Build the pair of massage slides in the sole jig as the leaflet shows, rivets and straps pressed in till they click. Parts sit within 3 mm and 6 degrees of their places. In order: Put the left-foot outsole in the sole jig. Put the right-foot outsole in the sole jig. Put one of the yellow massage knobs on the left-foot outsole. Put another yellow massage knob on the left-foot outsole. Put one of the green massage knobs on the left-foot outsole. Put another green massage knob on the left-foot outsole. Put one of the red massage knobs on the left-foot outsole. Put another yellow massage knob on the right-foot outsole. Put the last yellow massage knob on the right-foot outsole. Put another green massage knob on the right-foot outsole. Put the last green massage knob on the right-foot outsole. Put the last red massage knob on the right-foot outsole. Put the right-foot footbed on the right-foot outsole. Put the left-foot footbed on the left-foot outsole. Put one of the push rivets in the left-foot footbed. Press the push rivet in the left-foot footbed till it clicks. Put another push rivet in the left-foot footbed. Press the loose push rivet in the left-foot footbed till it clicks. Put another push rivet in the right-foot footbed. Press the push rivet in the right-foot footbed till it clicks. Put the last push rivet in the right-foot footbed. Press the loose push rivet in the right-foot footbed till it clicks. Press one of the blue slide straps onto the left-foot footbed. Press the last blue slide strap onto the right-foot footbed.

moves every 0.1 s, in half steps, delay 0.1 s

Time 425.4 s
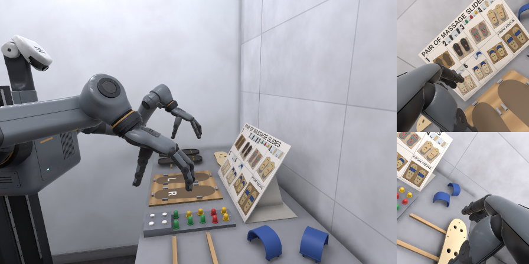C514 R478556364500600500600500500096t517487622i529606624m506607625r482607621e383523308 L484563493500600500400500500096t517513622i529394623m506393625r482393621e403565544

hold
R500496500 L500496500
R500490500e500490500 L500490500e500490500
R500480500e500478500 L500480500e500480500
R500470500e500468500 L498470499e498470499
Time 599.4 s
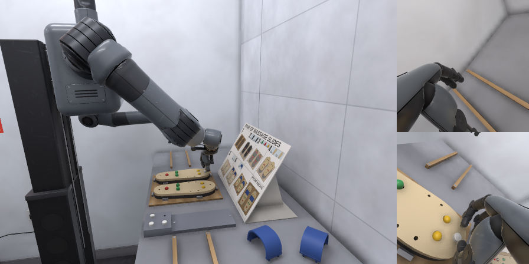C514 R507611503500600502488498599011t517527608i526566609m506544575r487541566e486533399 L463581555500600500477500403096t516513622i529394623m506393625r487460567e368540517

hold
hold
Rt500505499i499495500
hold
hold
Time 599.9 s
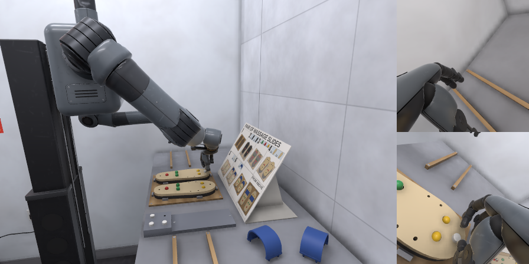C514 R507610503500600502488498599008t517529608i525564609m506544575r487541566e486533399 L463581555500600500477500403096t516513622i529394623m506393625r487460567e368540517

Rt500502500i499495500
hold
Ri499495500
Rt500502500i499495500
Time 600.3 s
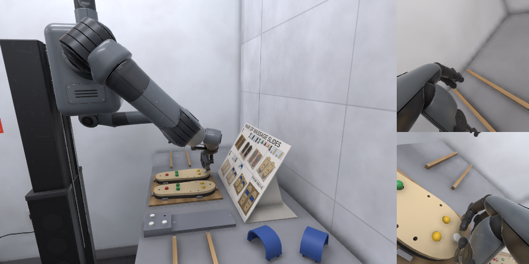C514 R507610503500600502488498599002t517532607i525558609m506544575r487541566e486533399 L463581555500600500477500403096t516513622i529394623m506393625r487460567e368540517

Rt500503500i499495500
Rt500504500i499495500
Rt500504500
Rt500504500
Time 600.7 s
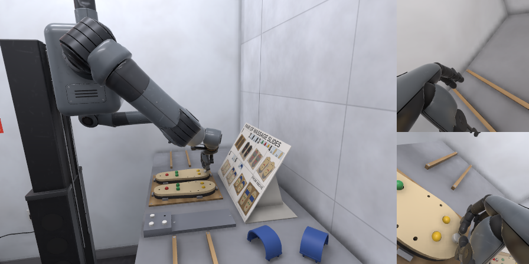C514 R507610503500600502488498599000t517535608i524552609m506544575r487541566e486533399 L463581555500600500477500403096t516513622i529394623m506393625r487460567e368540517

Rt500504500i500499500
R498502499t500504500
R498506499t500505500
R500510500t501501499i500497499
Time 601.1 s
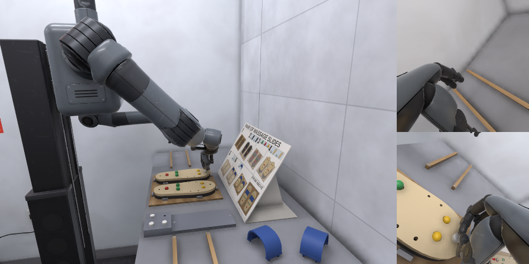C514 R507611503500600502488498599000t517539608i524551609m506544575r487541566e486533399 L463581555500600500477500403096t516513622i529394623m506393625r487460567e368540517

R500512500t501502498i500496498m500500497r500500498
R498512499i500497498r500500497
R498510499m500500497
R498514499t501505498i500496497m500500497r500500497
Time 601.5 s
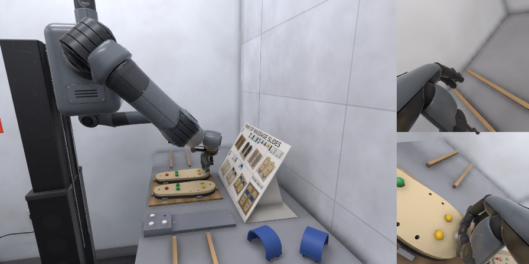C514 R507612503500600503488497599000t517539607i524550608m506544572r487541564e486533400 L463581555500600500477500403096t516513622i529394623m506393625r487460567e368540517

R498518499t501509497i499492496m500500497r500500497
R498520499t502510496i499491495m500500497
Rm500500497r500500497
R502500501m500500497
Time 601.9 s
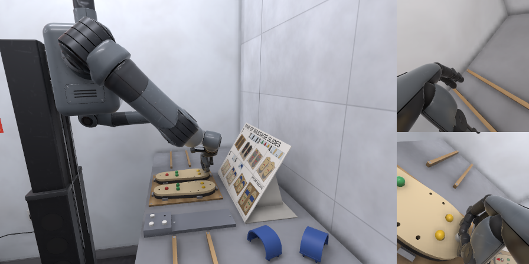C514 R507613504500600503488497599000t516540606i524548607m506544569r487541561e485533401 L463581554500600500477500403096t516513622i529394623m506393625r487460567e368540517

Rm500500497r500501497
Rm500500497
R499502497r500501498
Rm500501498r500501498
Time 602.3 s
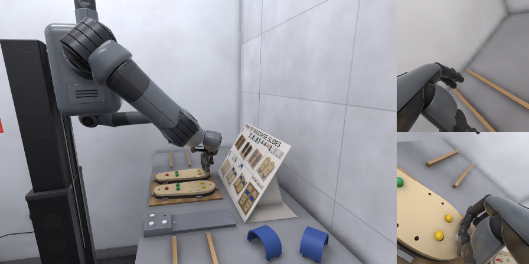C514 R507613504500600502488498599000t516541606i524548608m506544565r487541558e486533401 L463581555500600500477500403096t516513622i529394623m506393625r487460567e368540517

hold
R500492496t502507497i499494496m500501500r500501500
R499472493500498500500t501499500i500503499m500500504r500499504
R492456479502492501500t501490501i501513501m500498508r500498508
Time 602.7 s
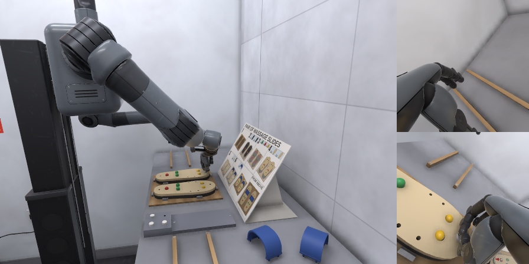C514 R507612503500600502488498599000t516541606i524549608m506545564r486543557e486533400 L463581555500600500477500403096t516513622i529394623m506393625r487460567e368540517

R476452455502484501500t501486503i502517501m500500507r500499507
R463462430500476500500m500500506r500500506
R454478415500472500500t500493500m500501505r500500504
R448490408499468502500
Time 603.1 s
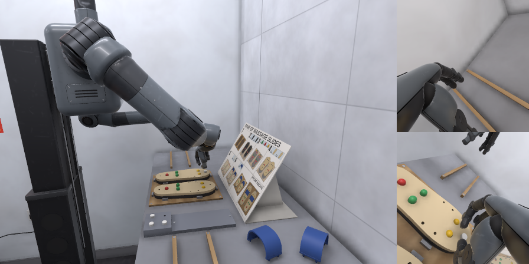C514 R501603492500600503474497597010t517528609i526565609m506544572r487541565e489532387 L463581555500600500477500403096t516513622i529394623m506393625r487460567e368540517

R449498406499466502500m500500502r500499501
R449500406499468502500
R448502408497468501500
R448502408497466501500
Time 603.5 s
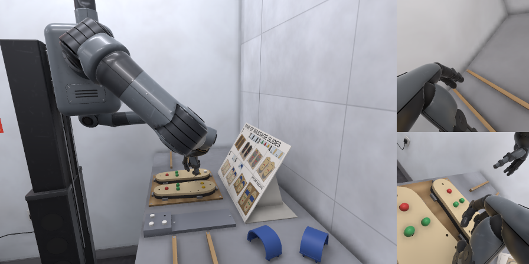C514 R489602472499600503452497588012t517527607i526566609m506544575r487540567e489528369 L463581555500600500477500403096t516513622i529394623m506393625r487460567e368540517

R447502405499466502500
R449502406499468502500
R448502408499468502500
R448502408499468502500
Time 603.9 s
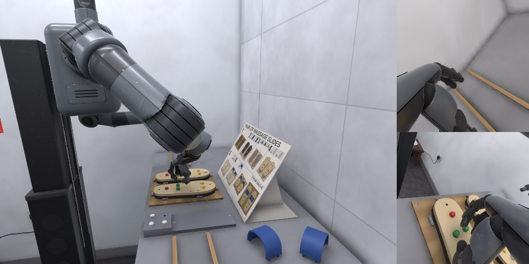C514 R479602454499600503434497575012t517527607i526566609m506544575r487540567e488523355 L463581555500600500477500403096t516513622i529394623m506393625r487460567e368540517

R449500406499468502500
R449502406498466499500
R448508408498466499500e488464458
R452518414499470502500
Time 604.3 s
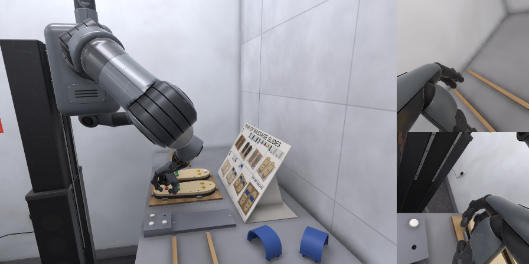C514 R466602431499600502416498554012t517527607i526566609m506544575r487540567e484515343 L463581555500600500477500403096t516513622i529394623m506393625r487460567e368540517

R460532426499474502500
R469542445497480501500
R484542471498490499500
R495532491
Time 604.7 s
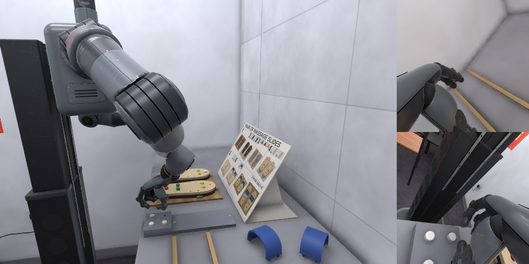C514 R458608418497600502408497540012t517527607i526566609m506544575r487540567e481512337 L463581554500600500477500403096t516513622i529394623m506393625r487460567e368540517

R499516497
hold
hold
hold
R499502502
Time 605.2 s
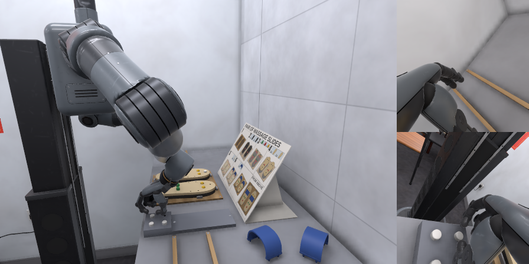C514 R458613416498600501408497539012t517527607i526566609m506544575r487540567e480514338 L463581555500600500477500403096t516513622i529394623m506393625r487460567e368540517

R499504502
R499508502
R498510504
R498508504
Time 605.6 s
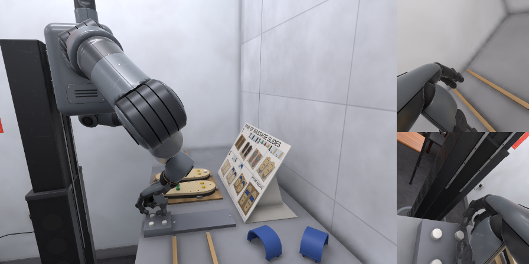C514 R458614417498600501408498539012t517527607i526566609m506544575r487540567e480515338 L463581555500600500477500403096t516513622i529394623m506393625r487460567e368540517

R499508502
R500510500
R500510500
R500506500
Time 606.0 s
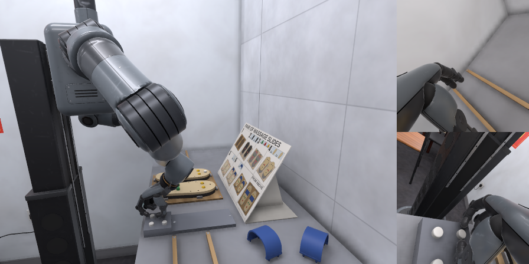C514 R457616417498600501408498539012t517527607i526566609m506544575r487540567e480516339 L463581555500600500477500403096t516513622i529394623m506393625r487460567e368540517

R500500500
Rt500500501
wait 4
Rt500503501i500497500
R498500499t500504500i500495500
Rt500504500
Rt500503500i500495500
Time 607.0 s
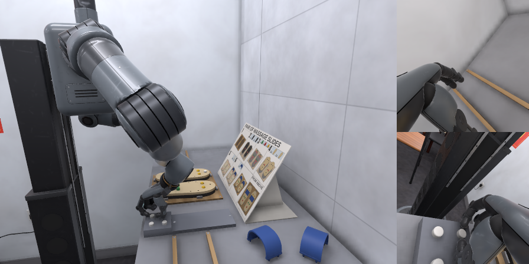C514 R457616417498600501408498539010t517528607i526565609m506544575r487540567e480516339 L463581555500600500477500403096t516513622i529394623m506393625r487460567e368540517

Ri500495500
Ri500495500
Rt500499500i500499500
Rt500501499i500498498m500500499r500500499
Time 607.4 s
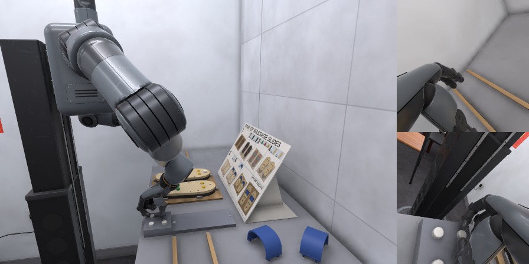C514 R457616417498600501408498539004t517531608i525559609m506544575r487540567e480516339 L463581555500600500477500403096t516513622i529394623m506393625r487460567e368540517

Rt501505497i500494496m500500497r500500497
Rt501508496i499492495
Rm500500497r500500497
Rt501509497i499490496m500500497r500500497
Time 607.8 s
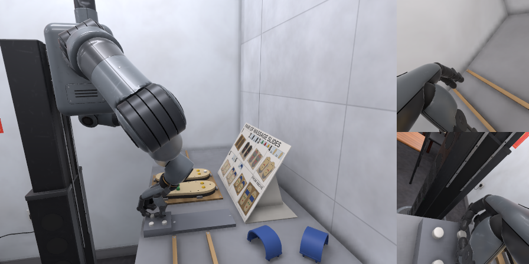C514 R457616417498600501408498539003t517532607i525558608m506544573r487540564e480516339 L463581555500600500477500403096t516513622i529394623m506393625r487460567e368540517

Rm500500497r500500497
Rt502509497m500500497r500500497
Rm500500497r500500497
R503496499
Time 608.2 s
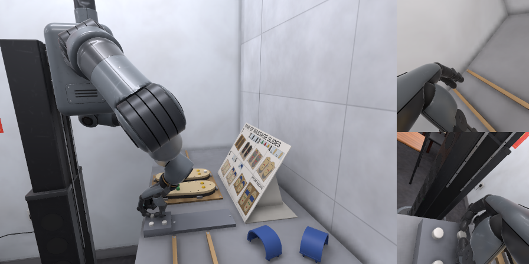C514 R457616417498600501408497539003t517532607i525557609m506544569r487540561e480516339 L463581555500600500477500403096t516513622i529394623m506393625r487460567e368540517

R503480499m500500497r500501497
R502460505
R499442522500506500500i499490494m500500497
R497438542499512502500r500501499
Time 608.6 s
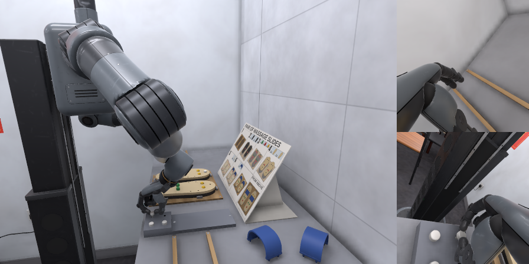C514 R457611417498600501408498539002t517532607i525557610m506544566r487541558e480514338 L463581555500600500477500403096t516513622i529394623m506393625r487460567e368540517

R493454567499518502500
R492474590500524500500
R492488599500528500500
R490494598502528501500
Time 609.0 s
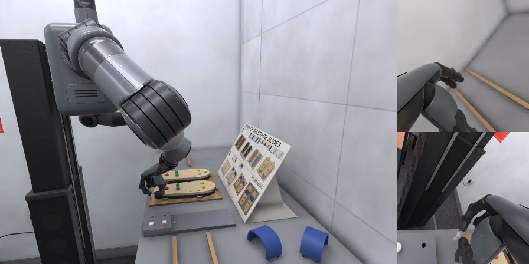C514 R456601431498600501414498551002t517532607i525557610m506544564r487542557e482517342 L463581554500600500477500403096t516513622i529394623m506393625r487460567e368540517

R490498598502528501500
R491500601500528500500
R491500601500530500500
R490500598503530499500
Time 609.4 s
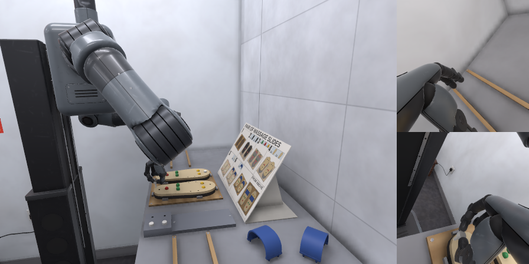C514 R455601453497600501427497568002t517532607i525557610m506544564r487542557e481529354 L463581554500600500477500403096t516513622i529394623m506393625r487460567e368540517

R490500598503528499500
R490500598500528500500
R492500599500528500500
R493506597503528499500
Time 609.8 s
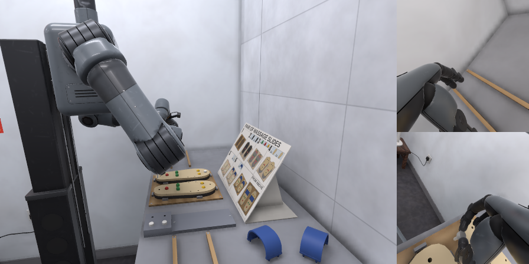C514 R453601476498600501443498582002t517532607i525557610m506544564r487542557e477540369 L463581555500600500477500403096t516513622i529394623m506393625r487460567e368540517

R492516588503526499500
R493524571501520498500
R494530545501512498500
R496530520503506499500
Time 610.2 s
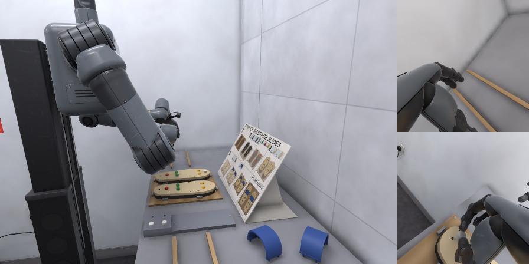C514 R452604495498600502459498591002t517532607i525557610m506544564r487542557e469546385 L463581555500600500477500403096t516513622i529394623m506393625r487460567e368540517

R500520504
hold
hold
R498500499
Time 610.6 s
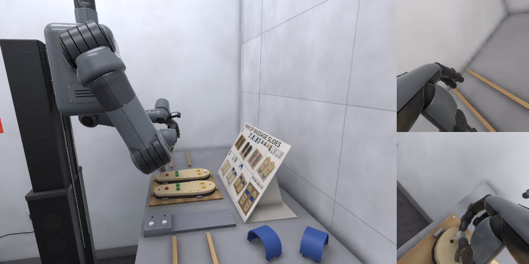C514 R452608498498600503462497592002t517532607i525557610m506544564r487542557e467547387 L463581555500600500477500403096t516513622i529394623m506393625r487460567e368540517

hold
hold
R501504498
R501508498
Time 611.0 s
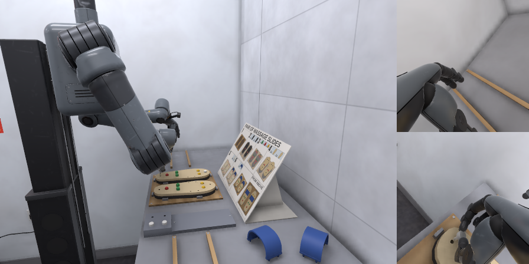C514 R452608498499600503462497592002t517532607i525557610m506544564r487542557e467547387 L463581555500600500477500403096t516513622i529394623m506393625r487460567e368540517

R500510500
R500510500
R500512500
R500512500
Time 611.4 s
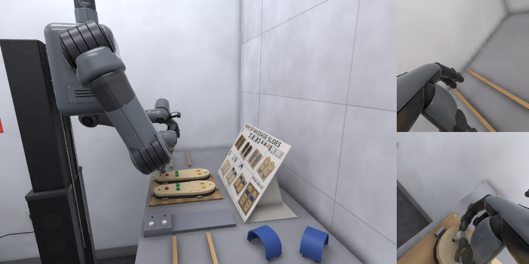C514 R452610497499600503462497592002t517532607i525557610m506544564r487542557e467547387 L463581555500600500477500403096t516513622i529394623m506393625r487460567e368540517

R500510500
R500510500
R500512500
R498512499
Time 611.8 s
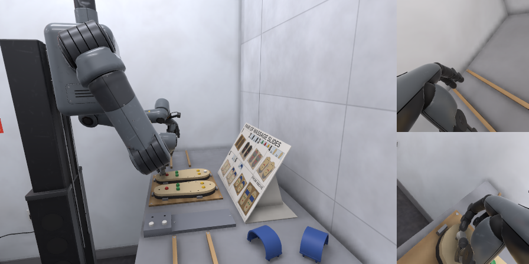C514 R452612497498600503462497592002t517532607i525557610m506544564r487542557e466548388 L463581555500600500477500403096t516513622i529394623m506393625r487460567e368540517

R498510499
R497510501
hold
R501498498
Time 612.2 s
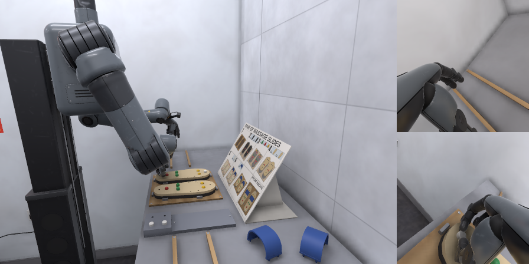C514 R451614498499600503462497592002t517532607i525557609m506544564r487542557e465548388 L463581555500600500477500403096t516513622i529394623m506393625r487460567e368540517

hold
hold
hold
hold
